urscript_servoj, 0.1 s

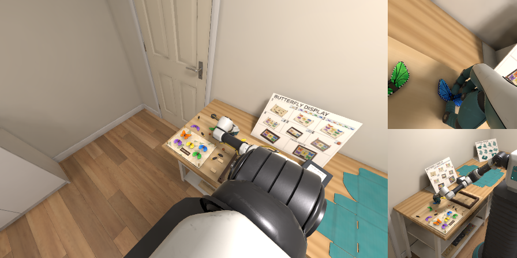R joints -8 44 74 7 -71 97, 281 -647 8, 0 0 -100, -10 -100 0, 6, tips 18 31 107, 19 60 108, 6 44 65, -10 41 59, -21 41 52. Torso joints 438. Base. Head -46 49. Camera 45 -62 739, 46 -47 -75, -72 -70 0
servoj([-0.1448, 0.7643, 1.2908, 0.1255, -1.2359, 1.6988])
rq_move(239)
set_thumb([0.018, 0.031, 0.107])
set_index([0.019, 0.060, 0.108])
set_middle([0.006, 0.044, 0.065])
set_ring([-0.010, 0.041, 0.059])
set_little([-0.021, 0.041, 0.052])
set_torso([0.438])
set_base([0.000, 0.000, 0.0000])
set_head([-0.7995, 0.8488])

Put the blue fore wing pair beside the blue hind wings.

servoj([-0.1692, 0.7985, 1.3465, 0.1574, -1.2727, 1.7126])
rq_move(248)
set_thumb([0.018, 0.032, 0.105])
set_index([0.019, 0.056, 0.106])
set_middle([0.006, 0.045, 0.065])
set_ring([-0.011, 0.042, 0.058])
set_base([0.000, 0.000, -0.0002])
